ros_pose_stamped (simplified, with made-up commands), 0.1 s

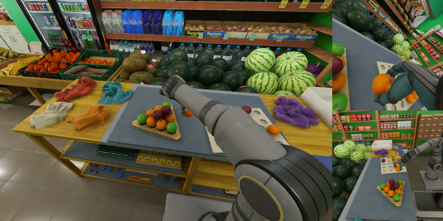R 461 130 170, 4 -4 -100, 77 -63 5, 48, tips 13 7 105, 18 68 105, 4 68 105. Base. Camera 21 171 577, 72 10 -69, 14 -99 0
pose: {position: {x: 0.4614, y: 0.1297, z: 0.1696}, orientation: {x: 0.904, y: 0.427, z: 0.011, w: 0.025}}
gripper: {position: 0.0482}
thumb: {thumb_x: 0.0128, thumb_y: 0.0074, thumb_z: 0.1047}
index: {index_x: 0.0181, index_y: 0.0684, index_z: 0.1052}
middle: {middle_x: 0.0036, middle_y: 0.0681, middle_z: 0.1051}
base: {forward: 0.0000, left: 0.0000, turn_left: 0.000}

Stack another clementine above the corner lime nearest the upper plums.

pose: {position: {x: 0.4643, y: 0.1997, z: 0.1492}, orientation: {x: 0.900, y: 0.435, z: 0.011, w: 0.025}}
gripper: {position: 0.0337}
thumb: {thumb_x: 0.0146, thumb_y: 0.0194, thumb_z: 0.1037}
index: {index_x: 0.0172, index_y: 0.0611, index_z: 0.1052}
middle: {middle_x: 0.0030, middle_y: 0.0640, middle_z: 0.1048}
base: {forward: -0.0001, left: -0.0001, turn_left: 0.000}
